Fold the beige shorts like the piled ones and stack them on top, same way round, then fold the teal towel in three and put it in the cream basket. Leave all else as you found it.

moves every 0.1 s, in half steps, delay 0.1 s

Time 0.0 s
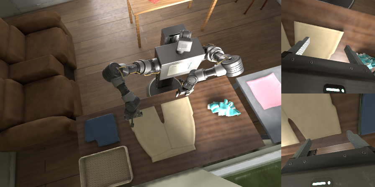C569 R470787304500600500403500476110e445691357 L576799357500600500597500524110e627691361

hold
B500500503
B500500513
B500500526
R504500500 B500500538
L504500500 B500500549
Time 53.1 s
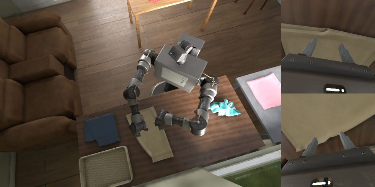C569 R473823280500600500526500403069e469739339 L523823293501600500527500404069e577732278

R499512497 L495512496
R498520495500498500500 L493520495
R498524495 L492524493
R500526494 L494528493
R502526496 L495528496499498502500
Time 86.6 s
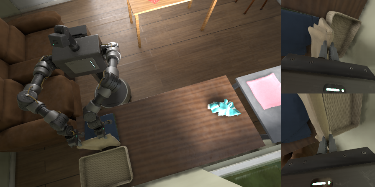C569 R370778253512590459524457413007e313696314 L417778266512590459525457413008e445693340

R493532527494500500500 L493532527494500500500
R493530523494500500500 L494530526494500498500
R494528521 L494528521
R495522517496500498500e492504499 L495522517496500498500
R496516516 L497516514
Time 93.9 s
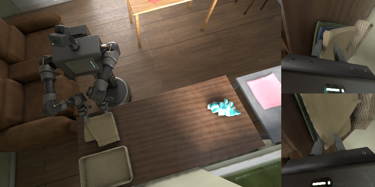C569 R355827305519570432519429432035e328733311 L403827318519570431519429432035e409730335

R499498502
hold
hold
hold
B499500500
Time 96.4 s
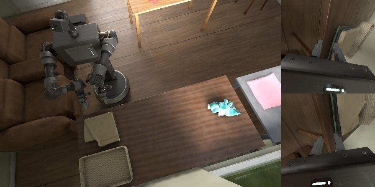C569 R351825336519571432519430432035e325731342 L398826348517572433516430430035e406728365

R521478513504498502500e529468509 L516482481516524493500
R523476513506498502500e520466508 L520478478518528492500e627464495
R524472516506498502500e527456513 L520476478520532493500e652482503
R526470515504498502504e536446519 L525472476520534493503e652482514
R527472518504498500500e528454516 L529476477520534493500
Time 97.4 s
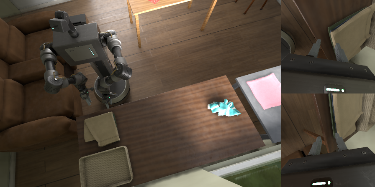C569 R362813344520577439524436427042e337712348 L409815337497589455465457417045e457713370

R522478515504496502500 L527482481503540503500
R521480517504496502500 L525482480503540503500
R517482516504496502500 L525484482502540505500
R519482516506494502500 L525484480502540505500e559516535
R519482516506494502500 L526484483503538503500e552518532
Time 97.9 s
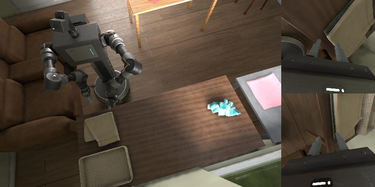C569 R368807348521579442528439426045e339707351 L416811332479590462440458432045e475712378

R519482516504496500500 L528486485503538503503e539508527
R517482516504496500503 L528486485502538505500e530498523
R517484518504496502500 L529486486502540505500
R517484518504494502500 L528486485503540503500
R517484518504494502500 L529488486503538503500
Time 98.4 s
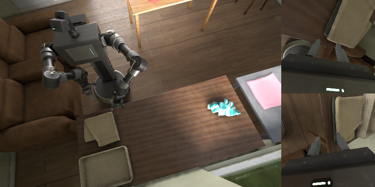C569 R373802353522582447532442425048e340701352 L424806327464590476420457459048e485713385

R516486515504496502500 L531490487503538503500
R516488515504496502500 L530490489503538503500e499510497
R513488516504496502500 L530492490503536503500e494510493
R511490515504496502500 L529494492503534503500e490500492
R510492513504496502500 L525494493501530503500
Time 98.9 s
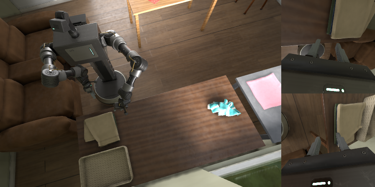C569 R376799356523584450535445424048e340698354 L431804324456589490413455483048e485714385

R509494510504496502500 L519496495501524503500
R506496507 L512498496501518503500
R502496505 L510498497500512500500
R501498503
hold
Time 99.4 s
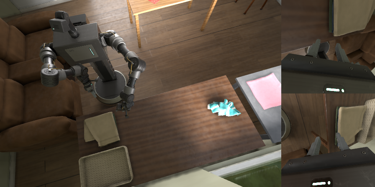C569 R378798358523585452537447424048e340696354 L435803323453588499412453498048e482713382

L500500500
hold
hold
B500500502
B500500507
B500500515
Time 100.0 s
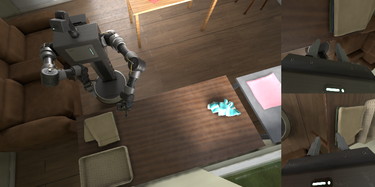C569 R378798358524585452538447424048e340696354 L436803323453588499412453498048e481713382

B500500523
R504500502 L504500502 B500500531
B500500537
B500500544
B500500551
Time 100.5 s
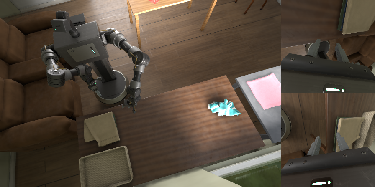C569 R391798362529585456547447429048e355697353 L453804334454588493413453487048e491713399

L501500503 B500500557
B500500563
R501498503 B500500567
B500500573
B500500576
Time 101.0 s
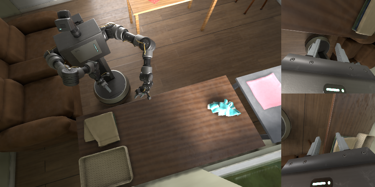C569 R414798372539585464562447442048e381696355 L481804360457588482418453467048e502713432

R500500500 B500500580
B500500580
L499498502 B500500584
B500500585
R499498502500498500500 B500500585
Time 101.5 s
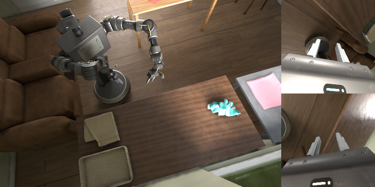C569 R437798391547585476576447462048e406696364 L504804397463588471430453446048e506713467

B500500584
B500500584
B500500582
L500500500 B500500579
B500500574
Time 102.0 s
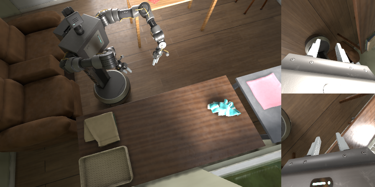C569 R457798422552585493584447490048e439696387 L518804450475588460452453426048e494713521

B500500571
R499500497 B500500567
B500500562
L499500497 B500500554
B500500549
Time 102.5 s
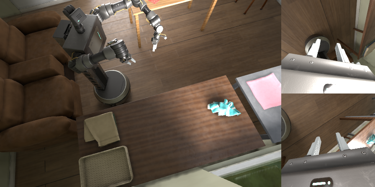C569 R464798446553585506584447510048e455696408 L516804488485588455472453416048e476713551

B500500542
R499500497 B500500536
B500500528
R501500498500502500500 B500500521
B500500513
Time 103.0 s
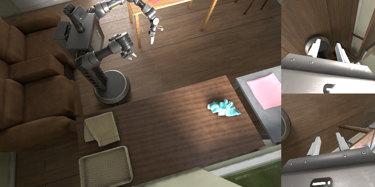C569 R465798459551585512582447520048e460697419 L512804506491588454482453414048e465713564

R499500497 L502498496
B502500500
B506500499
B511500499
B516500500
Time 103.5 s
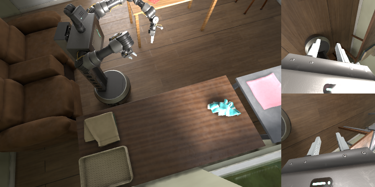C569 R467798460552585513582447521048e463696422 L513803508492588454483453413048e466713566

L502504501499500502500 B520500500
B525500500
B529500499
L501500498 B533500499
R503500499 B537500499
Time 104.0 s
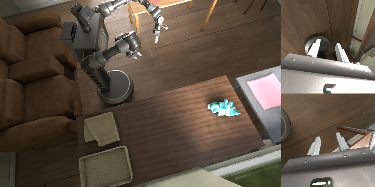C569 R479798459552585513582447521048e474696422 L526803508491588454483453413048e476713565

B541500500
B546500500
B549500500
B553500500
B556500500
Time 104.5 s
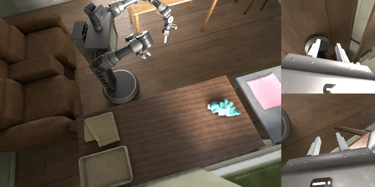C569 R503798459551585513582447521048e496696421 L549803507491588454483453413048e499713565

B559500500
B562500499
B565500499
B566500500
B568500500
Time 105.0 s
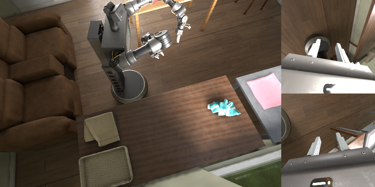C569 R536798458551585513582447520048e529696420 L583803506491588454483453413048e531713564

B571500500
B572500500
B574500499
B574500499
B576500500
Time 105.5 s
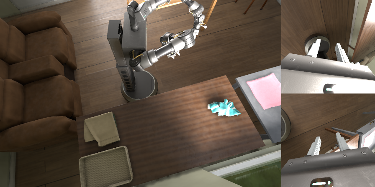C569 R579798457551585512582447520048e575696419 L625803505491588454483453413048e578713562

B575500500
B576500499
B576500499
B576500500
B574500500
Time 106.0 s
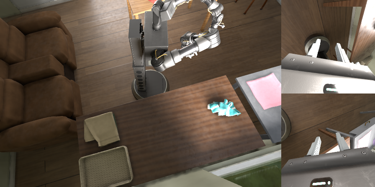C569 R620798455551585512582447520048e616696418 L667804504491588454483453413048e619713561

B574500500
B573500500
B572500499
B571500499
B568500500
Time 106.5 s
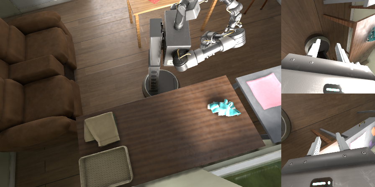C569 R655798454551585512582447520048e647696417 L702804503491588454483453413048e651713560

B567500500
B565500500
B560500500
B558500500
B555500499
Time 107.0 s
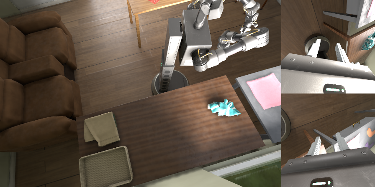C569 R690798453551585512583447520048e683696416 L737804502490588454483453413048e686713559

B552500499
B548500500
B544500500
B540500500
B537500500
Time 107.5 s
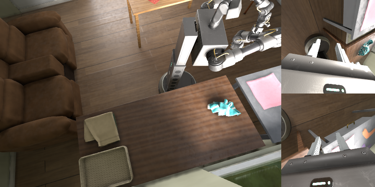C569 R718798452551585512583447520048e714696415 L765804501490588454483453414048e717713558

B533500500
B528500500
B524500500
B520500500
B515500500
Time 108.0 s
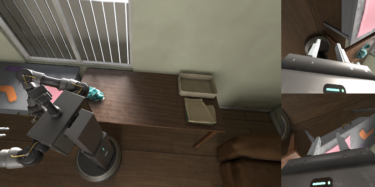C555 R287809391447585505415447508048e305707425 L227814361524588540545453576048e255724290

B510500500
B506500500
B502500498
B500500493
B499500486
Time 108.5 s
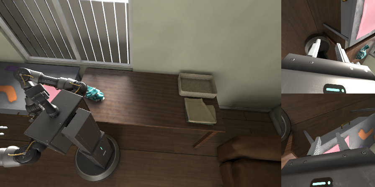C555 R284809393447585505416447508048e300707427 L224814363524588540545453576048e250724292

B499500478
L500500504 B500500469
B500500461
R502500502 L500500504 B500500454
R502500502 B500500448
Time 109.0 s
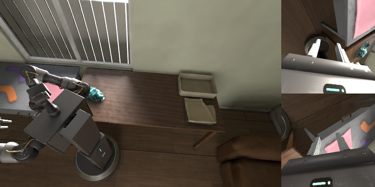C555 R289809403448585511417447517048e308707434 L226814380528588538553453571048e245724305

B500500442
R502500502 L502500502 B500500437
B500500431
B500500426
L502498502 B500500423
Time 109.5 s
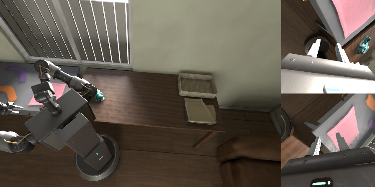C555 R303809423452585523423447536048e327707449 L236814416536588530568453557048e237724337

B500500419
B500500418
B500500417
B500500417
B500500416
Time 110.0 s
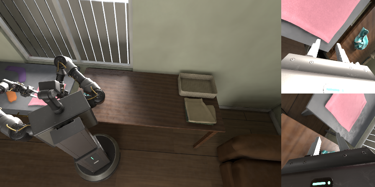C555 R328809445461585536438447558048e358707461 L262814457544588518582453533048e239724381

B500500417
B500500417
B500500420
B500500424
B500500428
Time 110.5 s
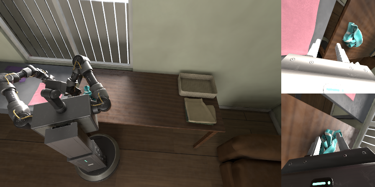C555 R358809457474585546458447574048e392707464 L299814489547588504588453507048e254724423

B500500433
B500500439
L498500498 B500500444
B500500451
B500500457
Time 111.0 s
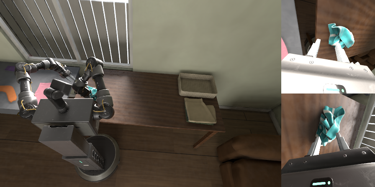C555 R382809460485585551476447581048e418707458 L332814505546588493587453487048e275724453

B500500465
R498500500 B500500472
L498500500 B500500480
B500500488
R498498500 L496500498
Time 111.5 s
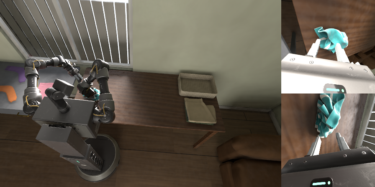C555 R394809460491585552485447584048e431707453 L349814510545588488585453477048e288724466

hold
L498498500
hold
hold
hold
